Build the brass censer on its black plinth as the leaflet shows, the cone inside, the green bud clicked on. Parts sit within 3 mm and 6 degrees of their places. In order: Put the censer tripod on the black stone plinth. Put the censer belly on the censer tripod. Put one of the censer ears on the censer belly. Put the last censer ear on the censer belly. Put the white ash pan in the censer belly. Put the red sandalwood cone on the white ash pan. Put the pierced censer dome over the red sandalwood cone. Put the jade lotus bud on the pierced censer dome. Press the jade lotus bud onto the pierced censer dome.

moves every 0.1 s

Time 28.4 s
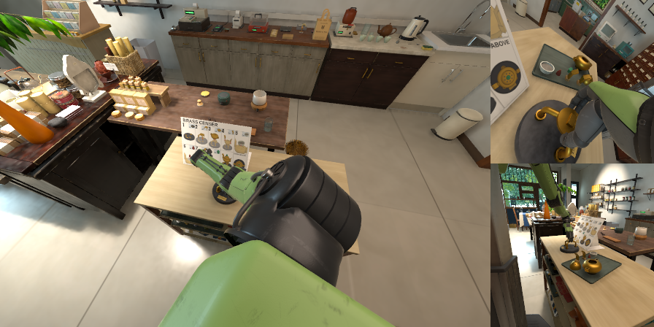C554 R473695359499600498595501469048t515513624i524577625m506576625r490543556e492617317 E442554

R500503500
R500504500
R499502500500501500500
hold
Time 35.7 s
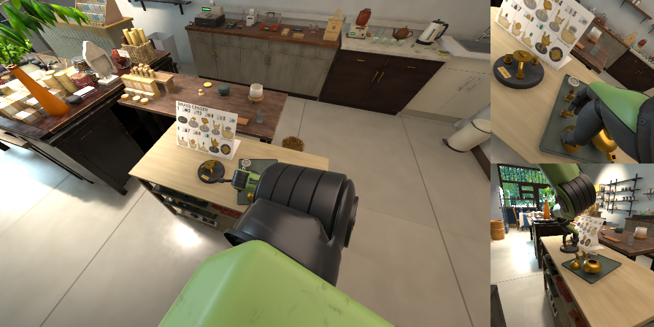C554 R494684351494599490520511597043t515518624i523575626m506576625r490540566e559619300 E442554

B501500444
R504499499 B500500435
B500500432
R500500500 B500500436
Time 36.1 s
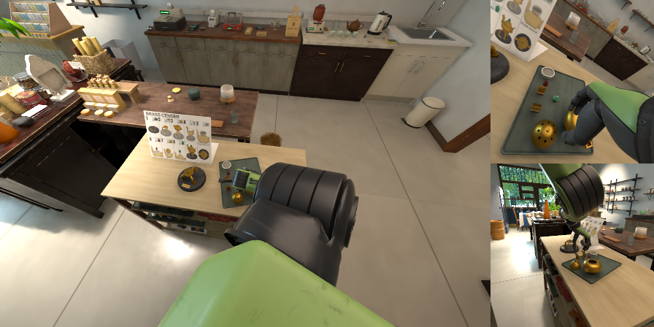C554 R494684351494599490520511597043t515518624i523575626m506576625r490540566e557619301 E442554

B500500446
B500500462
B500500481
R499499500
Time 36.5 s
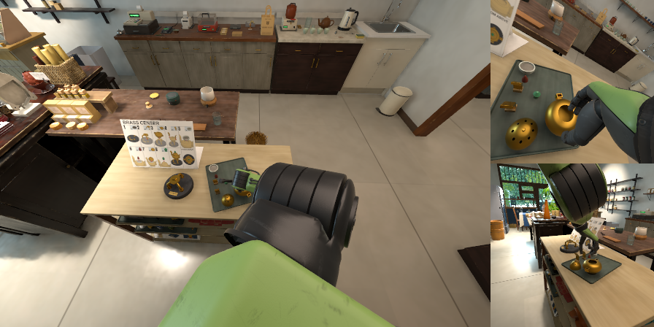C554 R494684351494599490520511597043t515518624i523575626m506576625r490540566e559619300 E442554

R498500500
hold
hold
hold
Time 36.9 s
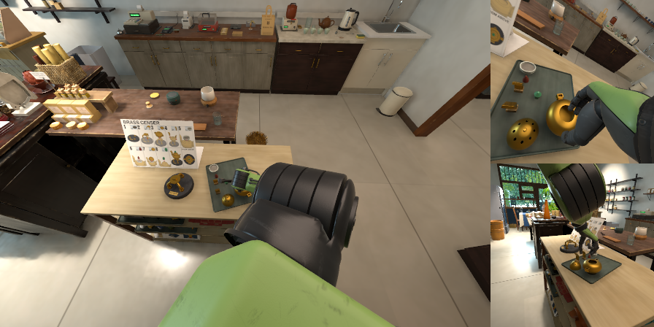C554 R494684351494599490520511597043t515518624i523575626m506576625r490540566e559619300 E442554

hold
R501507500
R501514500499500501500
R501516500
